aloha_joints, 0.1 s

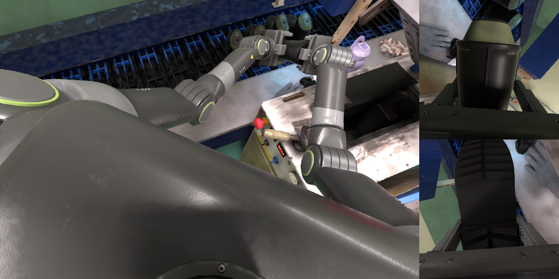R joints 39 -6 63 6 -52 83, 750 -58 332, 71 26 -65, -63 -17 -76, 84. L joints 43 -6 44 -146 29 79, 771 10 306, 74 -46 -48, 61 18 77, 84. Torso joints 921. Camera 113 23 886, 33 15 -93, 41 -91 0
[0.746, -0.100, 0.769, -2.556, 0.515, 1.375, 0.76, 0.677, -0.108, 1.103, 0.101, -0.899, 1.453, 0.77, 0.921]

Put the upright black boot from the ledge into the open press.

[0.734, -0.100, 0.787, -2.539, 0.516, 1.370, 0.98, 0.672, -0.111, 1.116, 0.094, -0.897, 1.443, 0.68, 0.921]
